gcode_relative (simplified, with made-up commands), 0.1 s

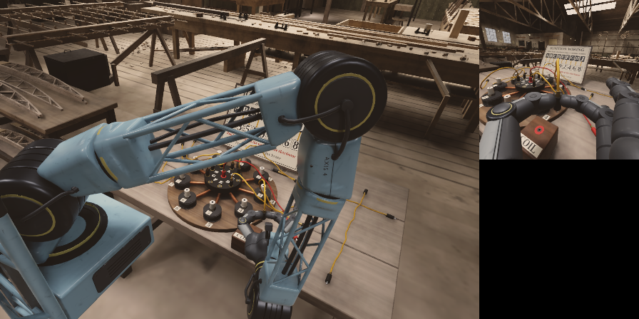R 464 -274 1020, 90 43 0, 43 -90 1, 5, tips 0 -17 156, 30 95 176, 0 11 159, -30 94 176. Base. Camera -123 -454 1621, 75 35 -56, 46 -88 6

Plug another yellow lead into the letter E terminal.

G91 G1 X-1.4 Y8.8 Z-6.8 A0.0 B0.0 C0.0 S0.0
